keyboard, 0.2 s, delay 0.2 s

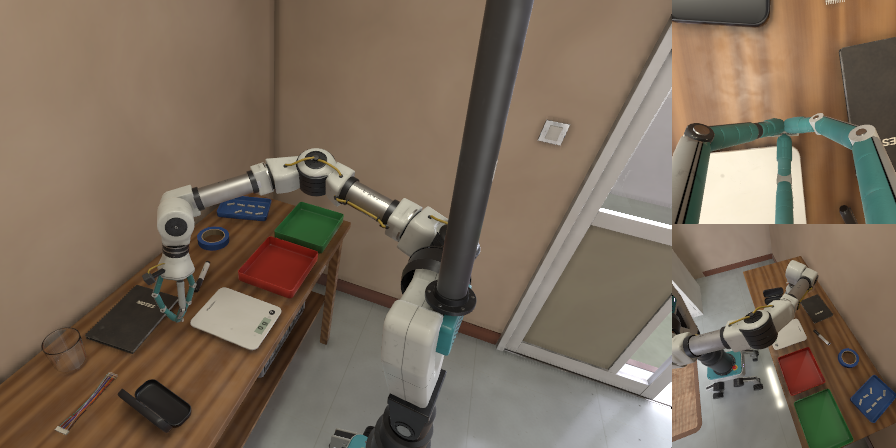R -337 832 689, -8 99 -14, -55 7 83, 2, tips 0 -5 199, 5 3 199, -10 6 199. Base. Camera 938, 6 58 81, 100 -10 0

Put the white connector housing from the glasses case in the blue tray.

> w1 x2 B 32 -36 0.0
